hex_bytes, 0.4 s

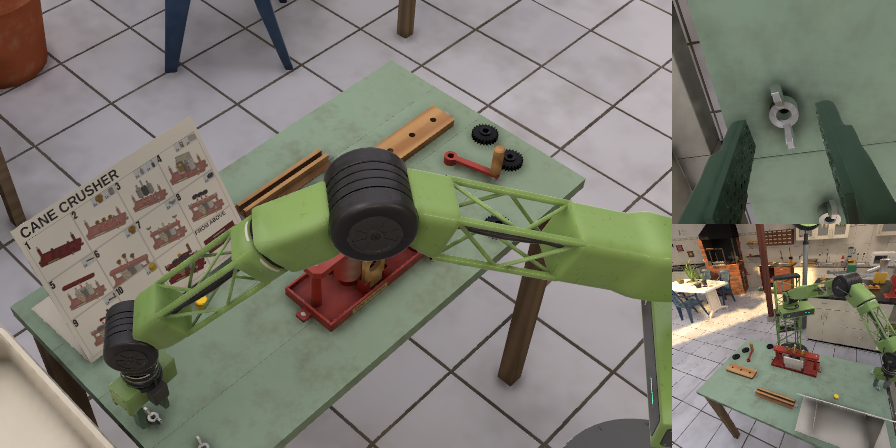R -319 1475 868, 0 100 0, 63 0 78, 43. Base. Camera 1499, 0 74 67, 100 -1 0

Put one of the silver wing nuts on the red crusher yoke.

8027FE8E4800800800960800800800
